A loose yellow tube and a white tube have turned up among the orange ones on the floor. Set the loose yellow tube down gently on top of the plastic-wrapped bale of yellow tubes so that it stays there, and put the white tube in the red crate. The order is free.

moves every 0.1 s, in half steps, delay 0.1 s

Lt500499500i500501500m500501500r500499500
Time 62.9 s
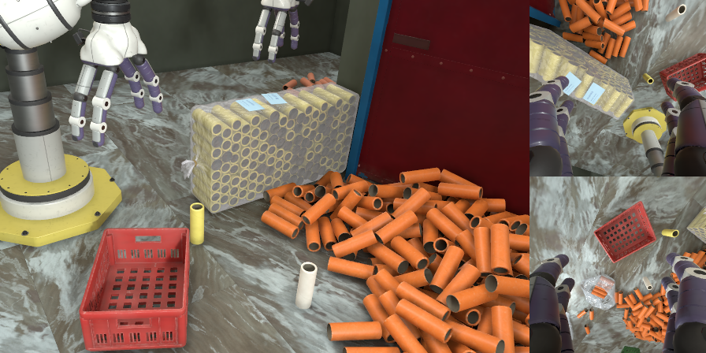C531 R415623511500600500539500592202t529383735i529616735m471616735r471384735e311586483 L516613669500600500461500408202t529617735i529383735m471383735r471617735e459547771

L493508494500490500500t500488500i500512500m500512500r500488500
L481520484499476498500r500488500
L474528478499466496500t500490500i500511500m500511500r500489500
L474528476499464496500t500494500i500511500m500511500r500489500
L474526478499464496500t500495500i500511500m500511500r500489500
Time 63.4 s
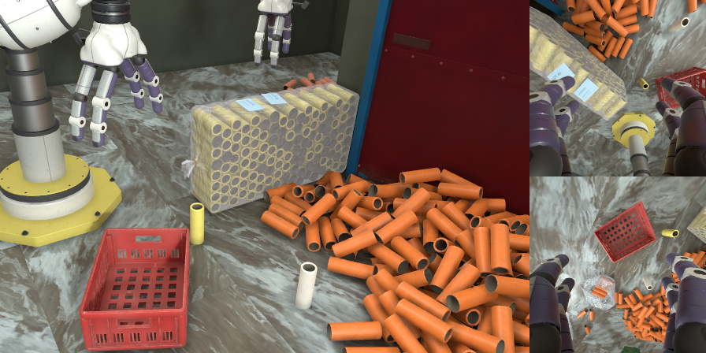C531 R415623511500600500539500592202t529383735i529616735m471616735r471384735e311587483 L512618665502600500480500402180t529603735i529398735m471398735r471602735e459548771

L474526478499464498500t500495500i500511500m500511500r500489500
L475526480499466498500t500493500i500511500m500511500r500489500
L477524479499466498500t500492500i500511500m500511500r500489500
L477524479499466498500t500492500i500511500m500511500r500489500
L478522481499466498500t500491500i500511500m500511500r500489500
